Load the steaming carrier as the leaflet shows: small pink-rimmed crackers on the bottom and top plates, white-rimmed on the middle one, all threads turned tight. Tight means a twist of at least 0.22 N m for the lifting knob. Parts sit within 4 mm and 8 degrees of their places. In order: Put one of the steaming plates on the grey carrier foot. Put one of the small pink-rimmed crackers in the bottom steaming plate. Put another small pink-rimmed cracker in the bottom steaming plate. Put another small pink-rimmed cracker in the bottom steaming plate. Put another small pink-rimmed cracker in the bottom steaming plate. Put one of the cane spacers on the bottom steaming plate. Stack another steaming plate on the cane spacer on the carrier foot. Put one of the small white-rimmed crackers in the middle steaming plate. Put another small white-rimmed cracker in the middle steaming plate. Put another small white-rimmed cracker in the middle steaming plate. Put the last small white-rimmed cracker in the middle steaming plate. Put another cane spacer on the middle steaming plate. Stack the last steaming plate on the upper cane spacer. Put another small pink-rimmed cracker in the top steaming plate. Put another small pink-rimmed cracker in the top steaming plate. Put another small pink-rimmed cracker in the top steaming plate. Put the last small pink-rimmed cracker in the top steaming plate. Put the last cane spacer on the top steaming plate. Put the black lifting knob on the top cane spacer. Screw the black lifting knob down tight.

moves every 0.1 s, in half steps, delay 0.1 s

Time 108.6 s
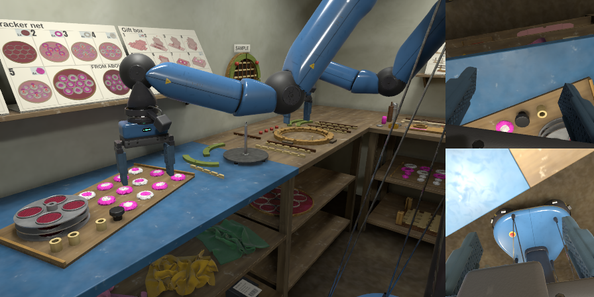C517 R571569557500600500587500549094e637526515 L455569414500600500413500451094e533523429

hold
B501502496
B502508485
B504515470
B507522457
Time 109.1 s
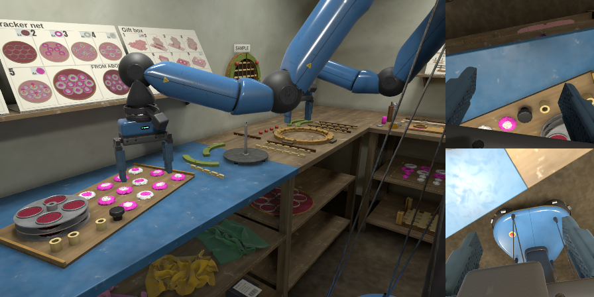C517 R573569558500600500589500546094e637526515 L453569419500600500412500453094e531523431

B509527446
B510532437
L498502502 B511534431
B512535428
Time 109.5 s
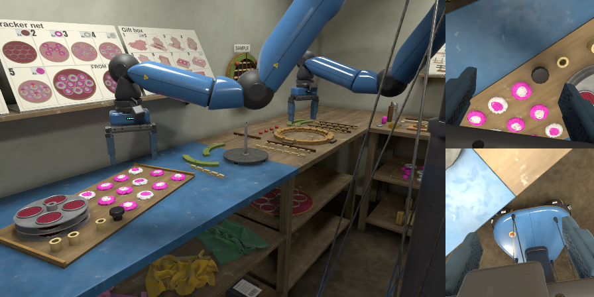C517 R581569567500600500596500528094e636526511 L435569454500600500404500472094e514523451

B512535429
B512533433
B510529440
B508524450
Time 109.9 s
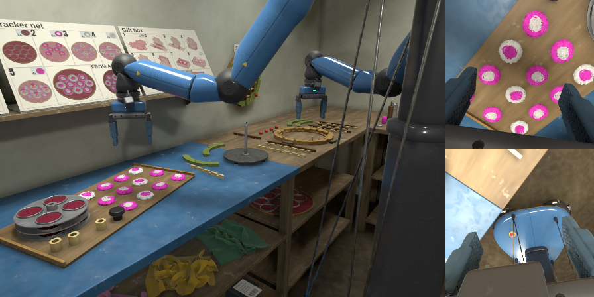C517 R591569574500600500600500508094e634526508 L425569494500600500400500492094e502523474

B506519463
B503512477
hold
hold
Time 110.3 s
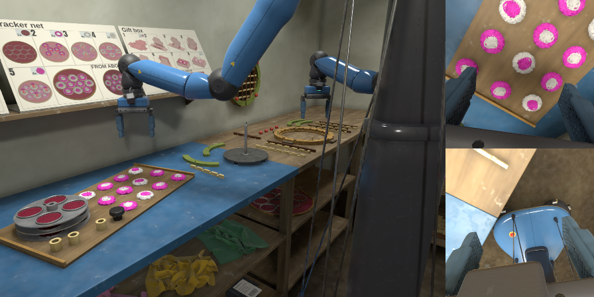C517 R595569576500600500600500500094e633526507 L424570509500600500400500500094e499523483

hold
hold
hold
hold
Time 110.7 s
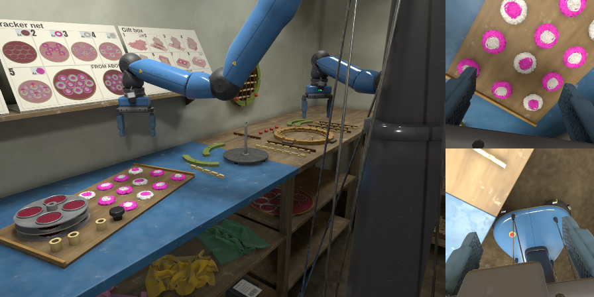C517 R596569576500600500600500500094e633526507 L425569508500600500400500500094e499523483

hold
hold
R502498498
hold
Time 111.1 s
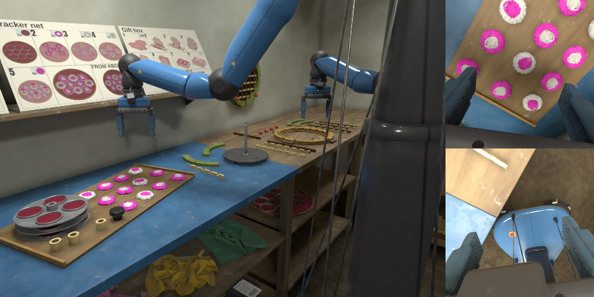C517 R595569576500600500600500500094e633526507 L424569508500600500400500500094e499523483

R508500502500502500500 L504500504500502500500
R531500516500508500500 L510506525496508502500
R556500530500514500500 L521512547490516503500
R574500535500518500500 L534516568486524503500
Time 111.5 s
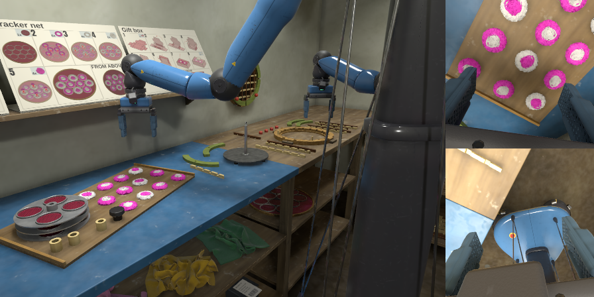C517 R602569579500600500600500494094e635526508 L426571513499600497400499506094e501524486

R582500535500520500500 L543516581484528505500
R584500531500522500500 L549516585484530507500
R584500527500522500500 L551516581484530507500
R585500523500520500500 L551516577485530509500
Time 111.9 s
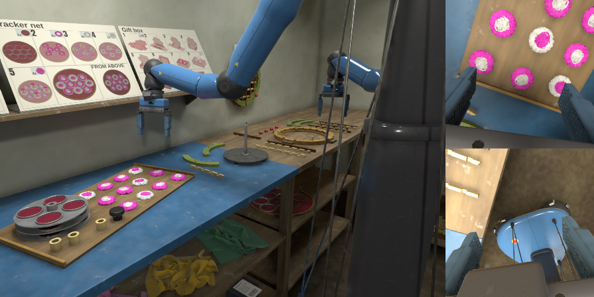C517 R620569586500600500598500478094e642526511 L437574531492599485404497528094e507525495

R585498519500520498500 L553514574485532509500
R585498515500520498500 L556512570485532509500
R583500513500520500500 L558510568485532509500
R573500511500518500500 L560510566487530509500
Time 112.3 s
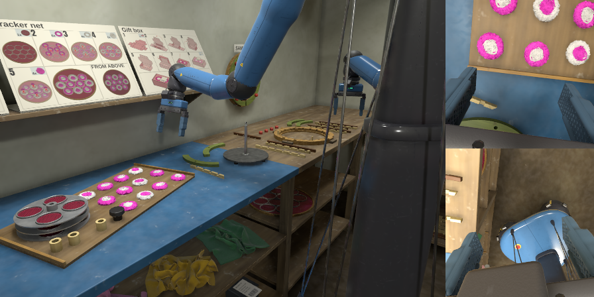C517 R639569590500600500593500464094e649526512 L449577547480595477414495551094e515525502

R560500506500514498500 L562508564487530511500
R534498502 L564508560487532511500
R510498501502502500500 L565506556489532511500
L565506554489530511500
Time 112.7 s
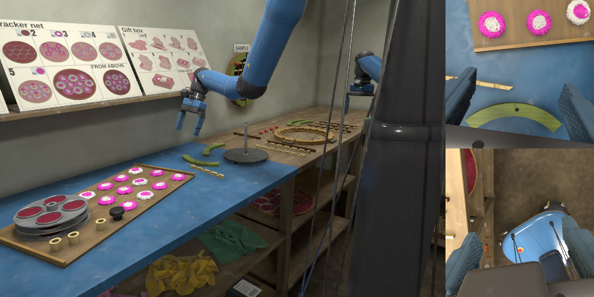C517 R647569591500600500591500458094e652526512 L463579560466591474429494570094e524526506

R498500498 L567506552489530511500
L569504550489532513500
L571502547491532513500
L573500545491532513500
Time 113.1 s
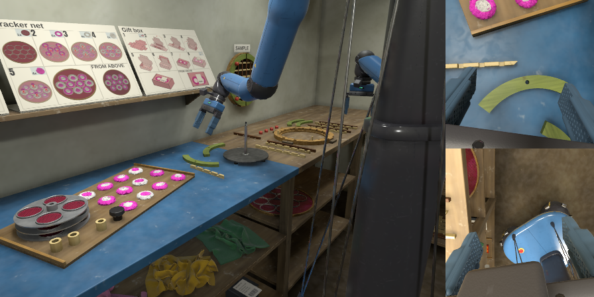C517 R647569590500600501591500458094e651526512 L476580570453585476446494584094e530527509

L573500543491532513500
L574500539493532514500
L576498537493530514500
L578498535493530516500
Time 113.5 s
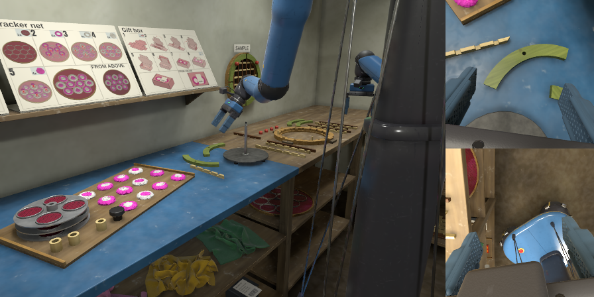C517 R647569590500600500591500458094e651526512 L495580580438577485471495596094e541528509

L580498533495532516500
L580498529495532514500
L580494527495532514500
L581494523495532516500
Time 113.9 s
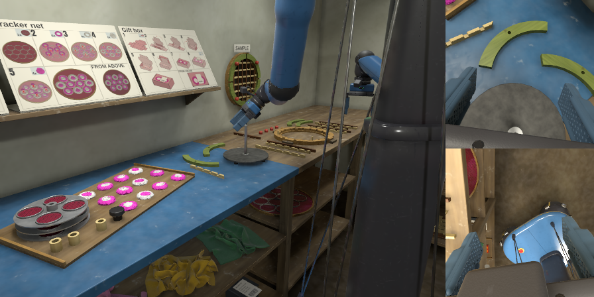C517 R647569590500600500591500458094e651526512 L511579586428570497493497600094e547528509

L577496519497528514500
L563496514497524512500
L545496511498518508500
L522498505500508504500
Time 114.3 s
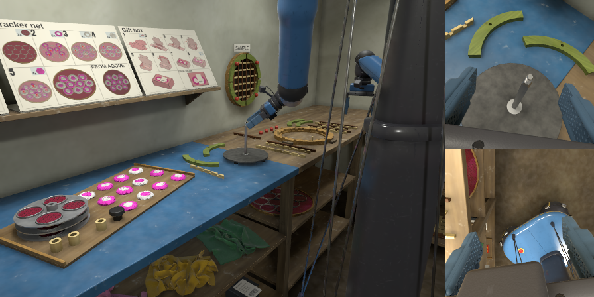C517 R647569590500600500591500458094e651526512 L526578590422562510513500599094e554529507

hold
L500500500
hold
hold
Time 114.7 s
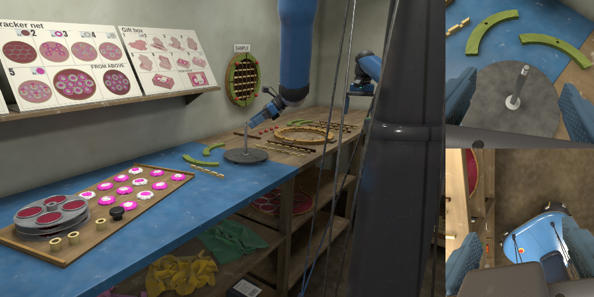C517 R647569590500600500591500458094e651526512 L528578590422561512515500599094e555529506

R500504500
R500510500e500508502 L500498500e498512496
R500516500e500518502 Le498522496
R500520500e500524502 Le498528494
R500524500e500526502 Le498530496
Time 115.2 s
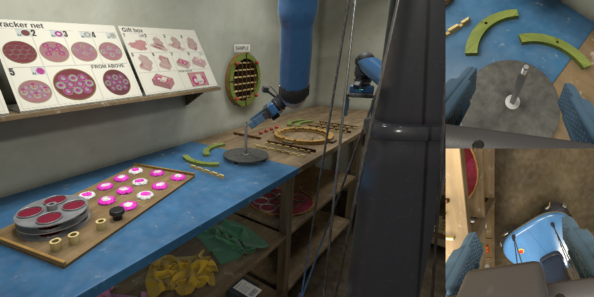C517 R647572590500600500591500458094e651530512 L528578590422561512515500599094e555533506

R500530498e500532500 L500498498e498534496
R500536498e500536500 Le498538496
R500538500e500538502 Le500540498
R500540500e500540502 Le500540500
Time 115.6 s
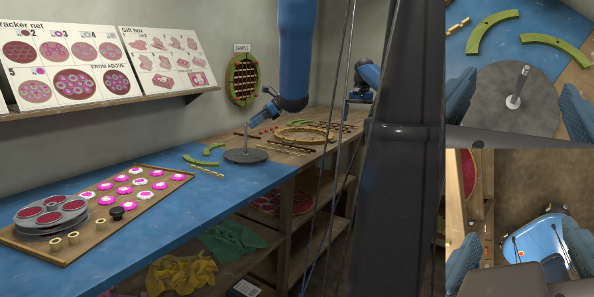C517 R647578590500600500591500458094e651535512 L528578590422562512515500599094e555538505

R500540500e500540502 Le500540502
R500540500e500540502 Le500540502
R500538500e500540502 Le500540504
R500536498e500538502 Le500536504
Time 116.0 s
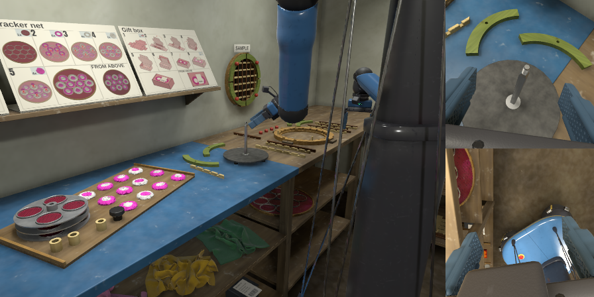C517 R647588591500600500591500458094e651547512 L528578590422562512515500599094e555550506

R500532498e500534500 L498500500e500532504
R500528500e500528502 Le500528504
R500524500e500524502 Le500524504
R500518500e500518502 L500500500e502518502
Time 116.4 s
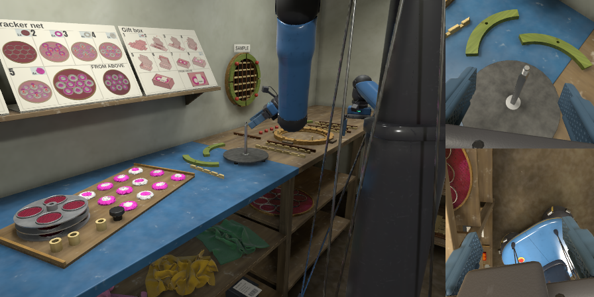C517 R647595591500600500591500458094e651553512 L528578590422561512515500599094e555556506

R500512500e500512500 Le500512502
R500506500
hold
hold
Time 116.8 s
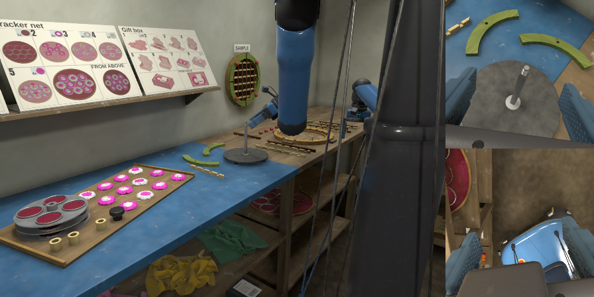C517 R647598591500600501591500458094e651555512 L528578590422561512515500599094e556557507

hold
L472498498500496500500
L440494496500490498500
L414492491500486498500
L399492486500484498500
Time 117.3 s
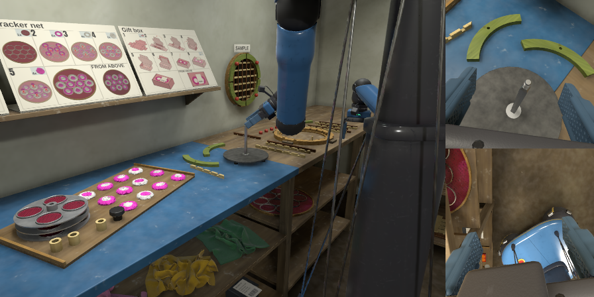C517 R647598591500600501591500458094e652555512 L519577590422562508510500599094e552557508

L393494479498482498500
L393496477498484498500
L396498471498484498500
L396500465498484498500
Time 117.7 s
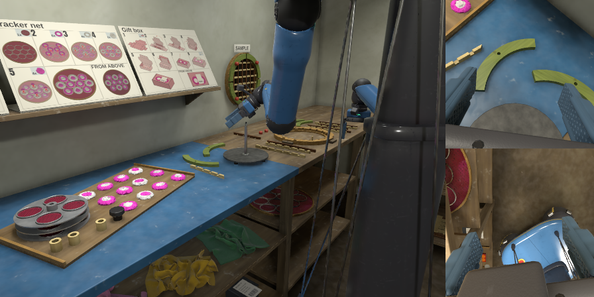C517 R647598591500600501591500458094e651555512 L498576586423563499499501600094e545557509

L398502462498484498500
L398504458496486498500
L401506452496486498500
L405508448498486498500
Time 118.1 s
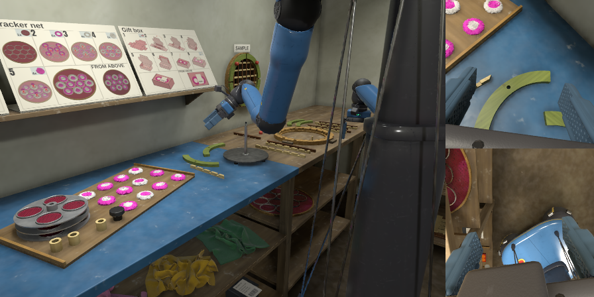C517 R647598591500600501591500458094e651555512 L473577577425565487486503599094e535556508

L407508446498486498500
L410508440496486496460
L412510436496488496460
L414512434498488496460
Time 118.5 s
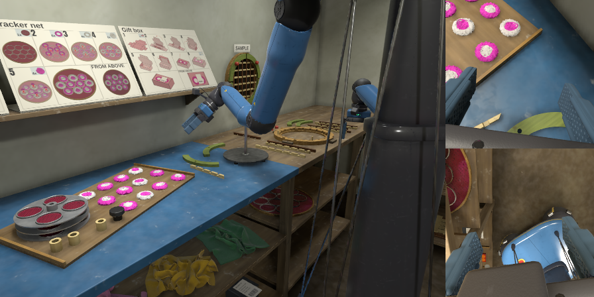C517 R647598591500600501591500458094e651555512 L455579566428566479476506597094e529556507

L416512431498488496500
L420514427498488496464
L425516423498488496500
L427516421498490496500
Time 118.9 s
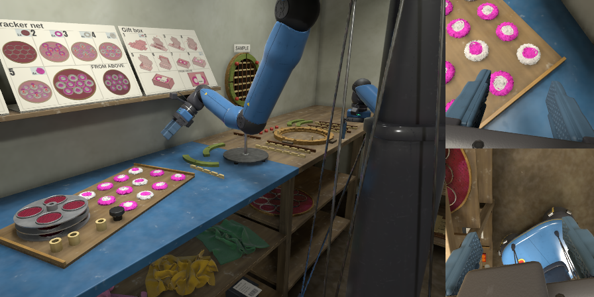C517 R647598591500600501591500458094e651555512 L434583549434569470467509594054e519555502

L429516419500490496500
L433516416500490496500
L435518414500490494500
L437518412500490494500
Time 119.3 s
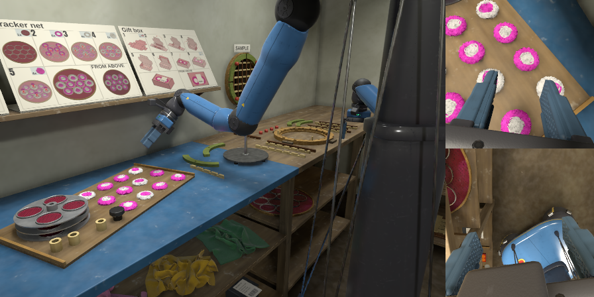C517 R647598591500600501591500458094e651555512 L418586531439571465460510591050e512554497

L442516410500492496500
L446518408502492496500
L448518407502492498500
L450516405502492498500
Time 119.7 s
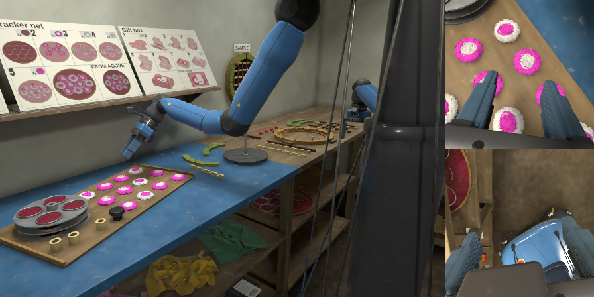C517 R647598591500600500591500458094e651555512 L405591511444574462454511588050e505553491

L454514403504492498500
L456514401504492498500
L456512401504494500500
L458508401504494502500
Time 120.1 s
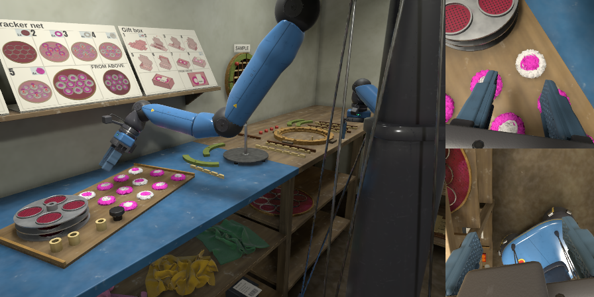C517 R647598591500600500591500458094e651555512 L396594492448575461450510586050e501552486

L462506399506494502500
L462502397506494504500
L462498397504494506500
L466494404504496506500
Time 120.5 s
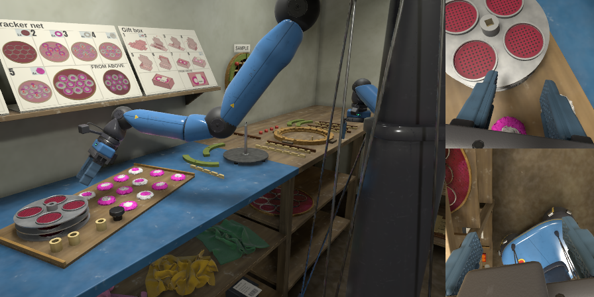C517 R647598591500600500591500458094e651555512 L387596470448576461445505584050e496551477

L471490418504496506500
L478488438504498506500
L488492465
L499498490500500502500
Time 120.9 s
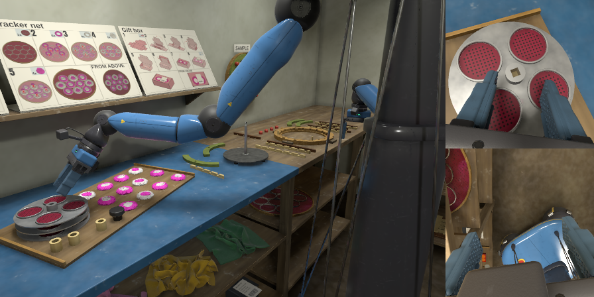C517 R647598590500600501591500458094e651555512 L380594451445575462443500582050e491548470

R500500500
hold
L498504498
L487520491
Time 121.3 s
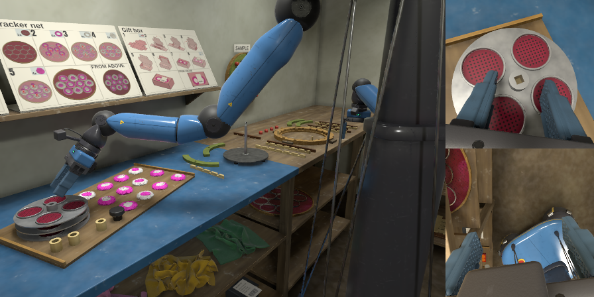C517 R647598591500600500591500458094e651555512 L380594451445574462443500582050e492548470

L475538484500498500487
L477542485
L485536489
L492520496
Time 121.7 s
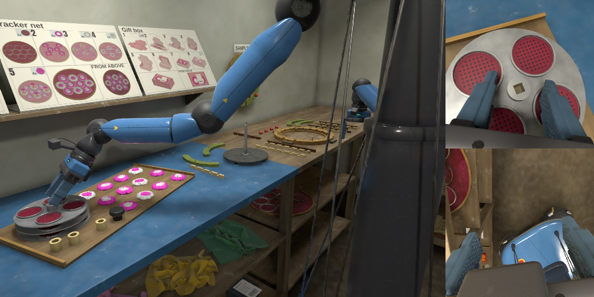C517 R647598590500600501591500458094e651555512 L375602448445574461442500582038e486544469

hold
hold
L500500500500500500482
hold
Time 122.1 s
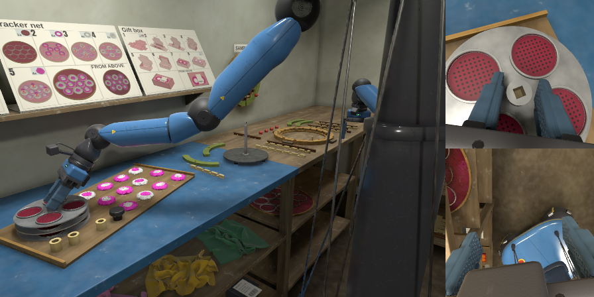C517 R647598590500600500591500458094e651555512 L375603447445574462442500582030e485543469

L500500500
hold
L500496500
L500470500
L502442504500502500500
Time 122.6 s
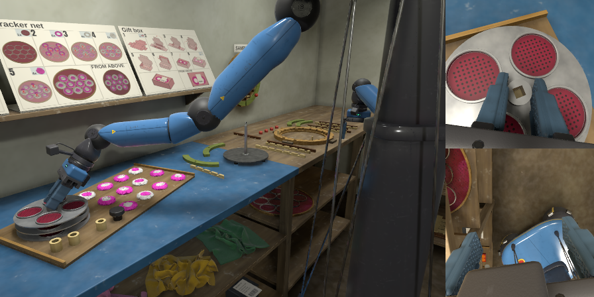C517 R647598590500600501591500458094e651555512 L375602447446575462442500582027e486544469

L514436533500506498500
L528448566500510494500
L537470588500512494500
L540486601500514494500
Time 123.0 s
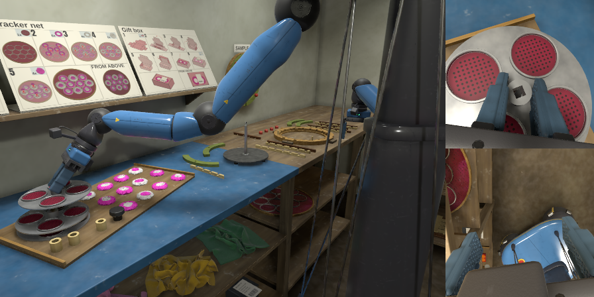C517 R647597590500600501591500458094e651555512 L378592455446576464446501584027e489547471

L540496605500516494500
L540498605502518496500
L542496603502520496500
L544492601500520498500
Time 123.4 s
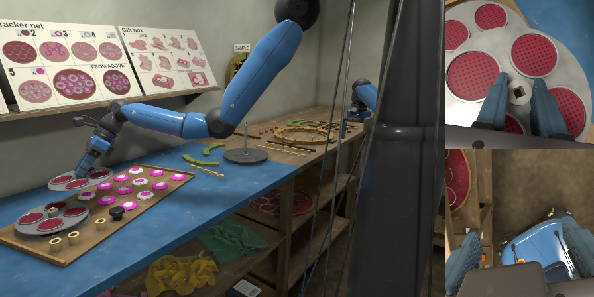C517 R647598591500600500591500458094e651555512 L388590480445579473458502591027e499553479

L544490601500520498500
L546490601500520498500
L548488599500520500500
L550486597502522500500
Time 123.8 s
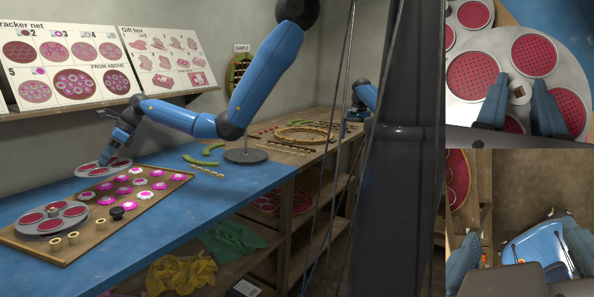C517 R647598591500600500591500458094e651555512 L398588502442579481473503596027e506556484

L552484595502522500500
L556482594502522502500
L558482592502524502500
L558480592502524502500
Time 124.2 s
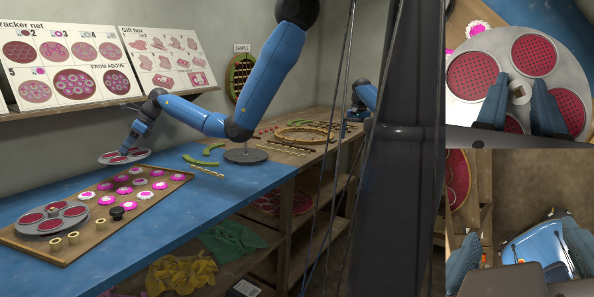C517 R647598591500600500591500458094e651555512 L410585523439579492489502599027e513558488

L562478590502522502500
L565476586502524502500
L567478584502524502500
L571476581502524504500
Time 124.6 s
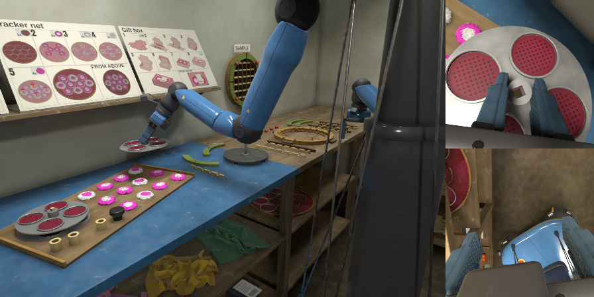C517 R647598591500600500591500458094e651555512 L422581540438578502505501600027e518559490

L573474579502526504500
L575476577504526502500
L580476573504526502500
L582476571504526504500
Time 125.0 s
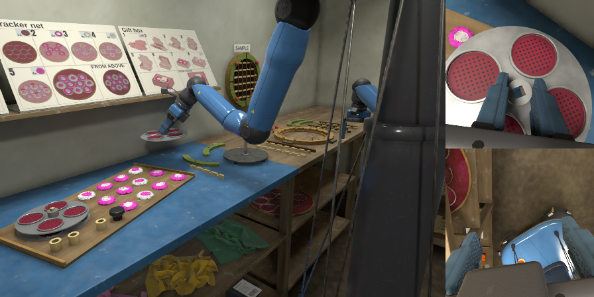C517 R647598591500600500591500458094e651555512 L438576557437576516524500597027e524560492

L584476567504526504500
L588476564504528502500
L592476560504528502500
L593478558502528502500
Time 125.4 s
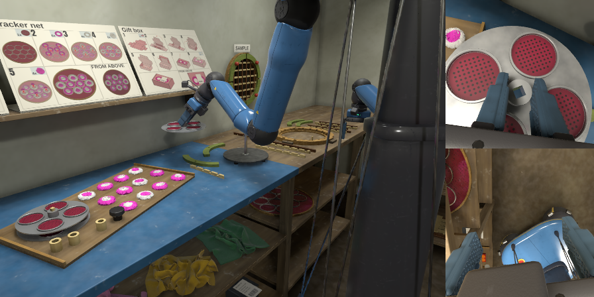C517 R647598591500600500591500458094e651555512 L460571574441574532545498589027e532562493

L595482554502528502500
L599484548502528502500
L604486543502530502500
L604488539502530502500
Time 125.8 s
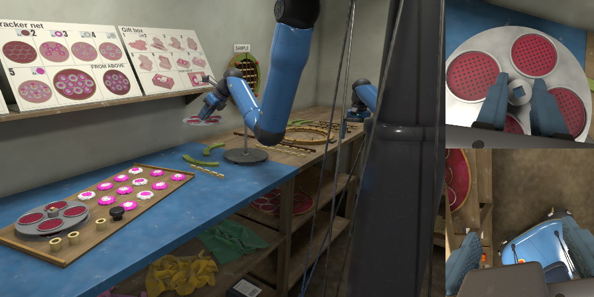C517 R647598591500600500591500458094e651555512 L481567585447573545563498577027e537563493

L606494535502530500500
L608500529500530500500
L607506521498530500500
L601512514496530500500
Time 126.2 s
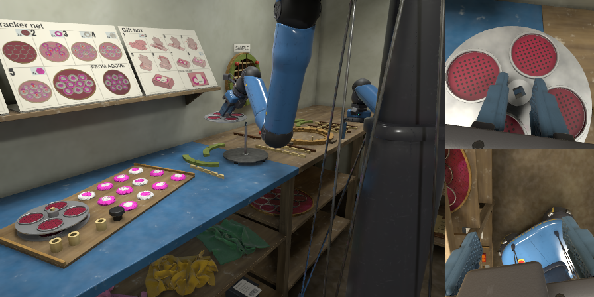C517 R647598591500600500591500458094e651555512 L505566592458572556579499561027e542564491

L586516507494524498500
L564516502496518498500
L534510500498510500500
hold
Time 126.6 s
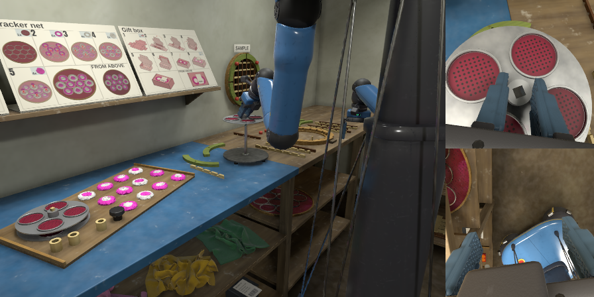C517 R647598591500600500591500458094e651555512 L521570594468574559588500548027e545564489

hold
hold
hold
hold
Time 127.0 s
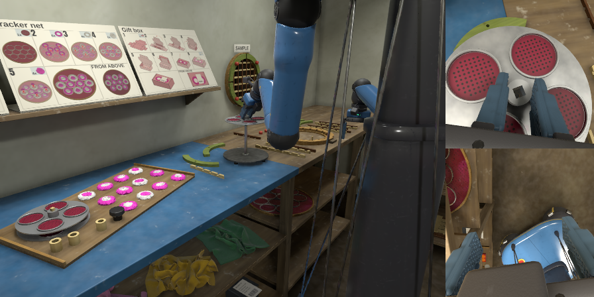C517 R647598591500600500591500458094e651555512 L522570594468574559588500547027e545564489

L502508498
L502518498500502500500
L502522498
L500522498
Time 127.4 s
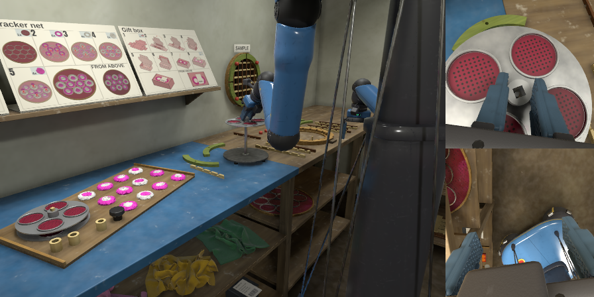C517 R647598591500600500591500458094e651555512 L522574594469574559589500546027e545565487

L500522498
L500520500
L500512498
hold
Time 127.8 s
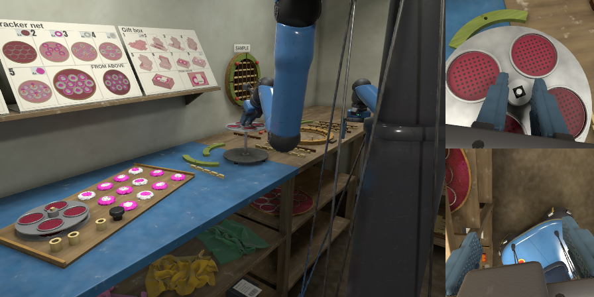C517 R647598591500600500591500458094e651555512 L522578594469574559589500546027e545565485

hold
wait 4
L502496500
hold
hold
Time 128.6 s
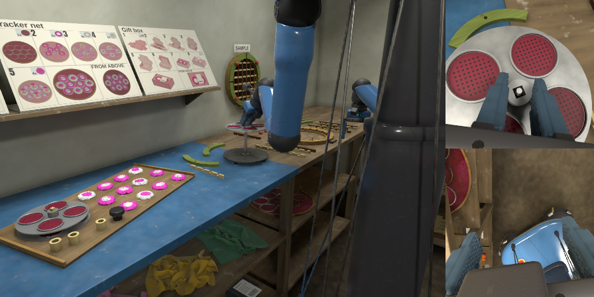C517 R647598591500600500591500458094e651555512 L522578594469574559589500546027e545565485

hold
L500528498
L500558498
L500570500
L500572500
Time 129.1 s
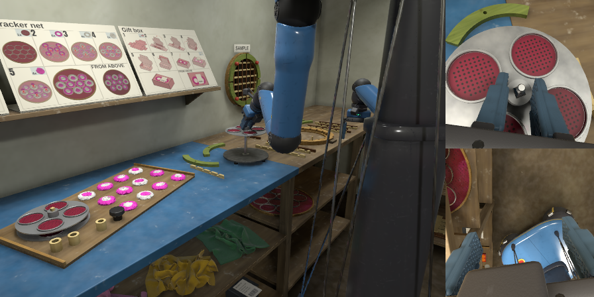C517 R647598591500600500591500458094e651555512 L522586594469574559589500546027e545565482

L500574498
L500570498
L500558498
L502546498
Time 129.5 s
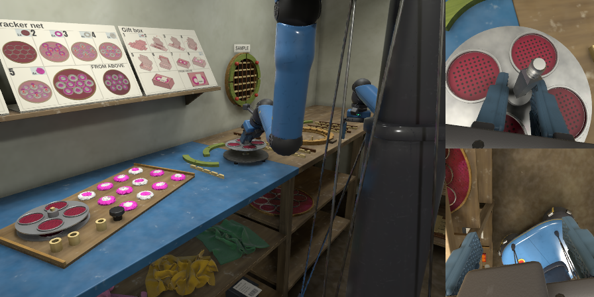C517 R647598591500600500591500458094e651555512 L522602594469574559589500546027e545566479

L502532498
L500522498500500500513
L500510498
hold
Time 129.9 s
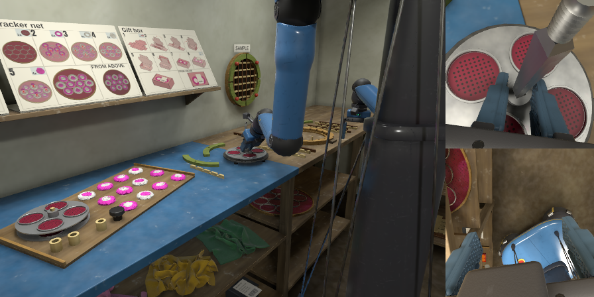C517 R647598591500600500591500458094e651555512 L522609593469574559589500546027e545566479

L500498500
hold
hold
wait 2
L509472485
